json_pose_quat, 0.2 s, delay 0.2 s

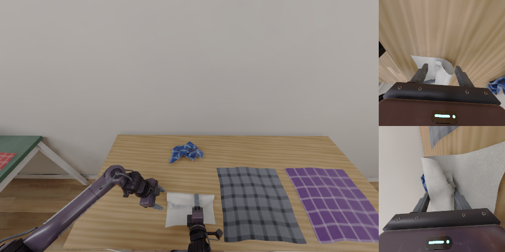R 366 -35 867, 93 0 -38, -38 0 -93, 60. L 372 138 888, 0 -43 -90, 100 0 0, 69. Base. Head 0 45. Camera 135 1 1635, 71 0 -71, 0 -100 0
{"right": {"position": [0.366, -0.035, 0.867], "rotation": [0.394, -0.587, 0.587, -0.395], "gripper": 0.060}, "left": {"position": [0.372, 0.138, 0.888], "rotation": [0.154, 0.690, 0.690, -0.154], "gripper": 0.069}, "base": [0.000, 0.000, 0.000], "head": [-0.002, 0.786]}

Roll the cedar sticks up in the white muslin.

{"right": {"rotation": [0.394, -0.586, 0.587, -0.395], "gripper": 0.058}, "left": {"position": [0.374, 0.122, 0.893], "rotation": [0.090, 0.696, 0.696, -0.154]}, "head": [-0.001, 0.786]}
